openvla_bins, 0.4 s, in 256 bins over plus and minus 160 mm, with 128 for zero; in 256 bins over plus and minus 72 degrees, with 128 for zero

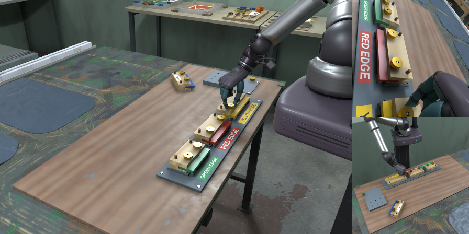R 200 -46 1179, -1 87 50, -90 21 -38, 10, tips 14 29 124, 16 62 125, 7 45 63, -10 42 56, -22 42 51. Base. Camera 602, 1 -87 -50

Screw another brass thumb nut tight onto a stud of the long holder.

128 128 128 126 198 168 0 128 128 128 128 128 128 128 128 128 128 128 128 128 128 128 128 128 128
